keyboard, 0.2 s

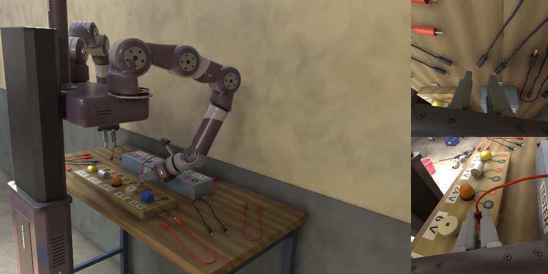R -201 460 1179, -81 49 32, 36 0 93, 11. L -429 458 1577, 20 89 -41, 90 0 43, 27. Base. Camera 1348, 1 25 97, 100 -5 0

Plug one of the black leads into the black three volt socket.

R> f2 w1 x11
